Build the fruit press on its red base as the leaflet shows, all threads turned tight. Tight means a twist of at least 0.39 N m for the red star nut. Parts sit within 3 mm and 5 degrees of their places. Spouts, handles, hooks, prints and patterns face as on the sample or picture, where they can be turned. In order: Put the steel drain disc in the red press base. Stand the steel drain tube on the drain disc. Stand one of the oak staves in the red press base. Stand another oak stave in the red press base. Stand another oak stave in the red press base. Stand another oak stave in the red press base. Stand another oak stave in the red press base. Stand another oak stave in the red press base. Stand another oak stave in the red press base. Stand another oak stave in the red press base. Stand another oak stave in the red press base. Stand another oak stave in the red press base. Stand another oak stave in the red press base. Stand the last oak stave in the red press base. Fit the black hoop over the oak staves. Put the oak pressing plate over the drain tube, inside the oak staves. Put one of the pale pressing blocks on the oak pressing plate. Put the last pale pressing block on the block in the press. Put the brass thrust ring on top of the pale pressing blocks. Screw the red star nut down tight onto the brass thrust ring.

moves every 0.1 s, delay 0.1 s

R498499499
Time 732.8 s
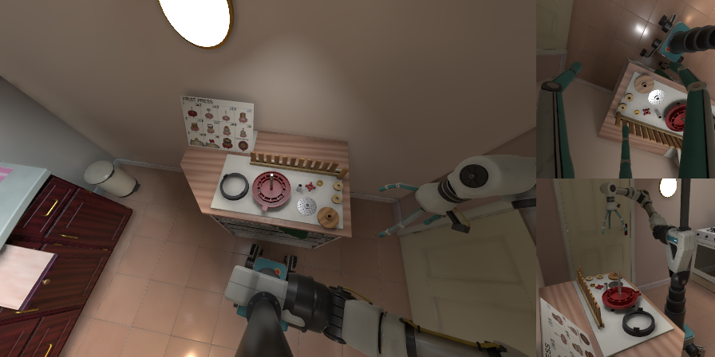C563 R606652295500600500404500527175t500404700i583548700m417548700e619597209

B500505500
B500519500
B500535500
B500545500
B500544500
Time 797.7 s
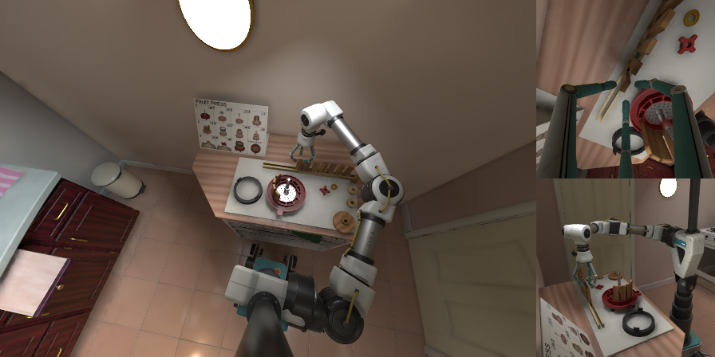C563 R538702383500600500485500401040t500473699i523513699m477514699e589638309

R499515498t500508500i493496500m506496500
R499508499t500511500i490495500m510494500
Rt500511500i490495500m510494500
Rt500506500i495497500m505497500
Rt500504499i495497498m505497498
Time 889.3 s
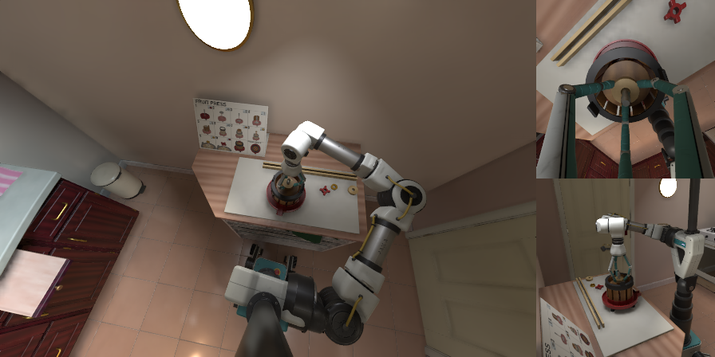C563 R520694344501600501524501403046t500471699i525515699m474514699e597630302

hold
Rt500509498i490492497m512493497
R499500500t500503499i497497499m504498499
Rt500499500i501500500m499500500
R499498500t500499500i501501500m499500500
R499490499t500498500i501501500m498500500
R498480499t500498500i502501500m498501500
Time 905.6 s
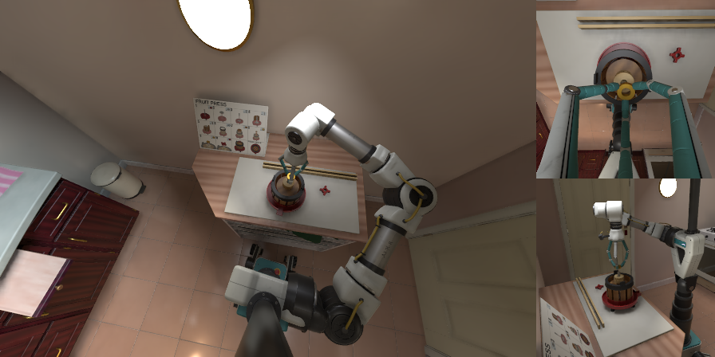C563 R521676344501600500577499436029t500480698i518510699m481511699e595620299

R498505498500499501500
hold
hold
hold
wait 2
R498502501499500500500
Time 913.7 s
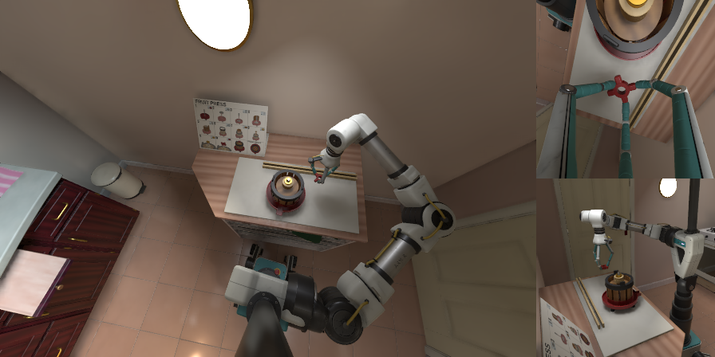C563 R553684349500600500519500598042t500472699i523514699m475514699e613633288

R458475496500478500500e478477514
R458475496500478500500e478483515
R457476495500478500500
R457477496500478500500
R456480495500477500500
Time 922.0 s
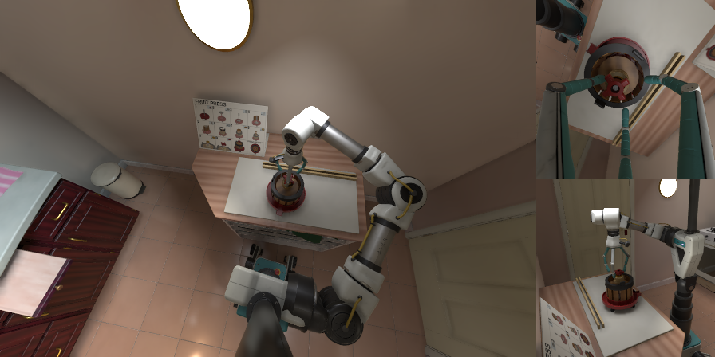C563 R517682350500600500517500598083t500449700i540523699m459523700e590625304

R498500529t500503500
R509500527t500505500
R520500520t500506500
R527500512t500507500
R530500501t500507500
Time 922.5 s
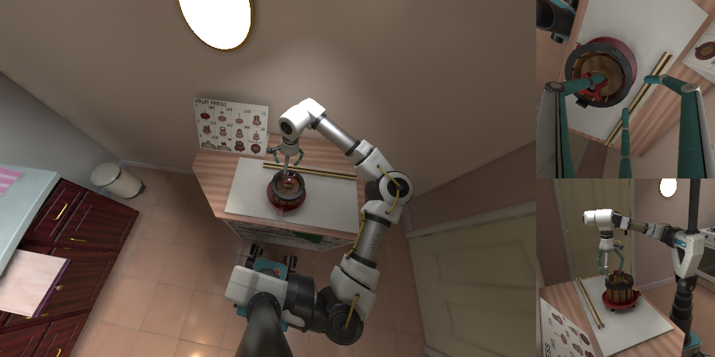C563 R519683361500600500518500598083t500450700i540523699m459523700e589626306

R529500490
R521500479e525499484
R513500473
R511499476t500497500
R511498483t500495500
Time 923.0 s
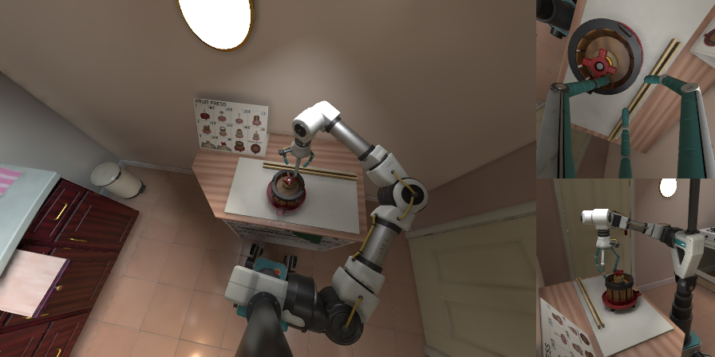C563 R529683355500600501518499598077t500459700i540523699m459523700e598626300

R503498479t500494500
R490499472500499500500
R472499473500495500500
R463499483499490500500
R468499494499486500500
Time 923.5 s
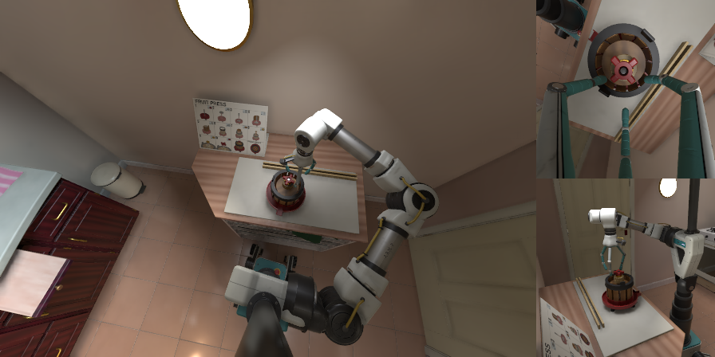C563 R526683346500600501515499599081t500453699i540523699m459523700e598626300

R480500499499484500500
R491499500500484500500
R496499499500484500500t500503500i498499500m503499500
R497499500500484500500t500505500i496498500m505498500
R496500500500484500500t500505500
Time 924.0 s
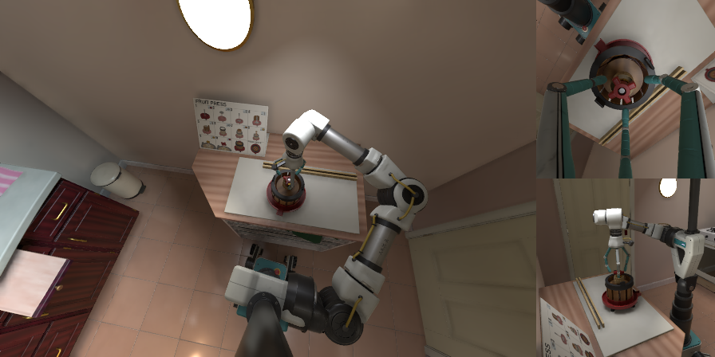C563 R519683345500600500492500600078t500454699i540523699m461523700e595627302

R496500500500484500500t500504500i496498500m504498500
R496499500500485500500t500505499i494497499m506496499
R497499500500489500500t500502500i498499500m501499500
hold
R498499499
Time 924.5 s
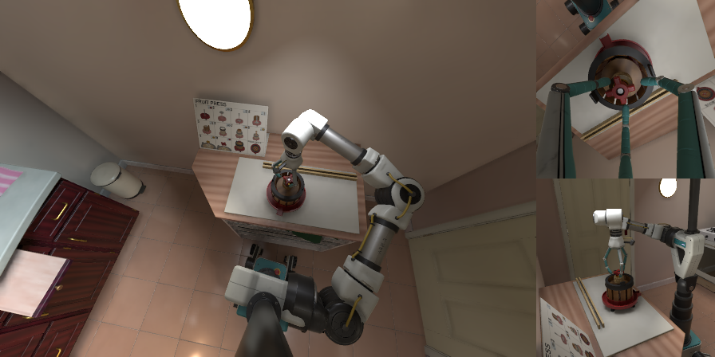C563 R518683346500600500471500596065t500461699i534520699m467519699e594628303

hold
hold
R498498499501502499500
R498497499501503499500t500503500i498499500m503498500
Rt500508500i493496500m508496500e501496498
Rt500512500i490494500m511494500
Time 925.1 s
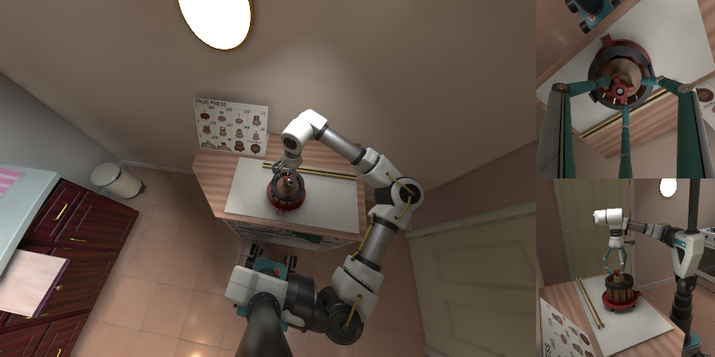C563 R518683346501600501472500596064t500462700i533520699m467519700e594627303

Rt500512500i490494500m511494500
Rt500512500i490494500m511493500
Rt500499500i490494500m500500499
Ri495497500
R498500500t500513496i489493496m516490495
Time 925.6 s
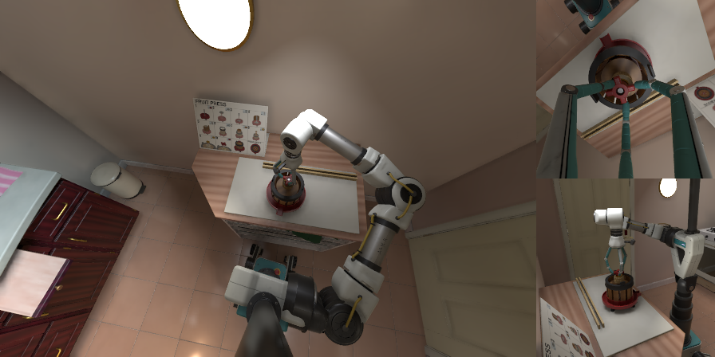C563 R518682346501600501473499596044t500470700i521512700m474516701e594626303

Rt500526493i478487491m529482490
Rt500533489i469481485m538477485
Ri468481485
Rm536476485
Rt500530490i470480486
Rm535475485
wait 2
R499499500500509500500
R500499500500519500500
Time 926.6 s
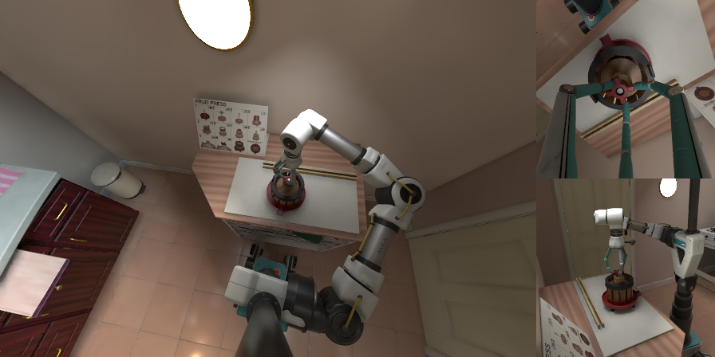C563 R518683346501600501473499596040t500472699i519512699m476516699e594626303

R501499501500531501500
R502499501500540501500i469480485m534474485
R503499500500551501500e505493494
R504499499500560500500
R504499498500566500500
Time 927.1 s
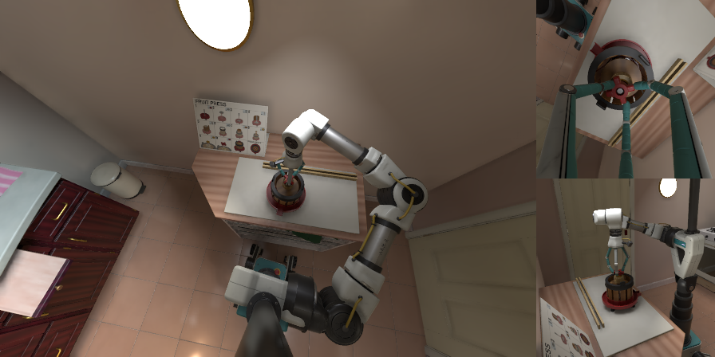C563 R519683346500600501527499596040t500472699i519512699m476516699e595624301

R504499497500569500500
R504499496500570500500i469479485m533473485e507488490
R503499495500571500500e505486490
R502499494501571500500e506486489
R501499493501571501500e506487489
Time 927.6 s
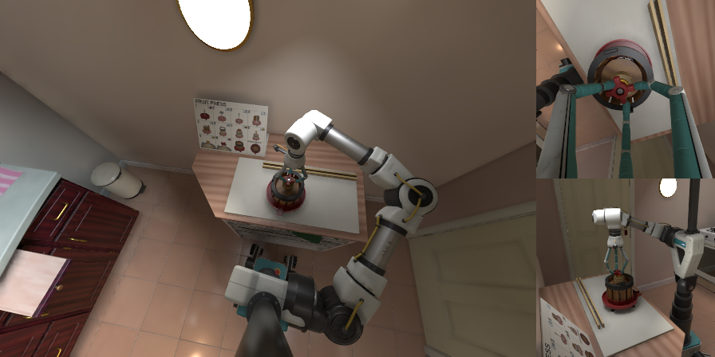C563 R522683345501600500596499527040t500473699i519512699m476516699e596618297

R500499492501571501500e504487490
R498499492500571501500m533472486e502486491
R496499493500571500500e499485492
R495499493500569500500e498484492
R494499494501562500500e497484492
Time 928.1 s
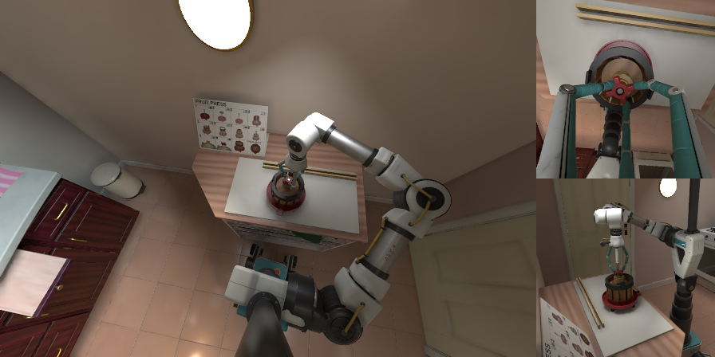C563 R522683343500600500571500430040t500472699i520512699m476516699e596612294

R494499495501554500500m532472486
R495499497500542500500
R495499498500533500500
R496499498500526500500
R496499498501524500500i469480485m531471486
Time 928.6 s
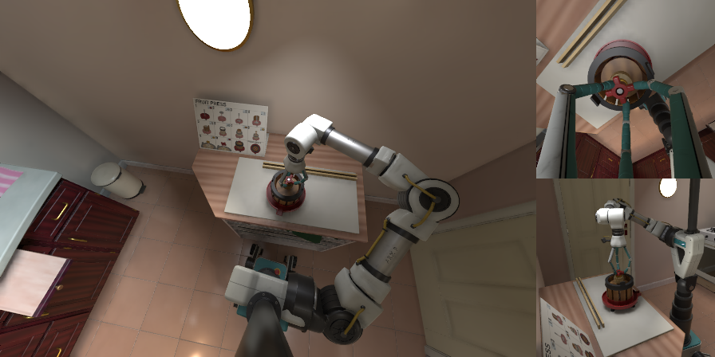C563 R521683341500600500510500400040t500472699i520511699m477515699e594607292

R496499499501523500500
R495499499501523500500
R495499499500523500500
R496499500500523500500
R496499500500523500500
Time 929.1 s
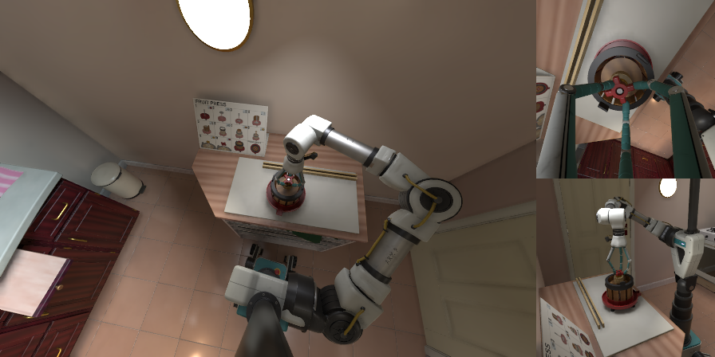C563 R520683341500600500475500403040t500471699i520511699m476515699e593605291

R496499500501523499500e496491496
R496499500501524499500
R496499500500524499500m529470486
R496499500500524500500
R497499500500523500500i467484485m526469486
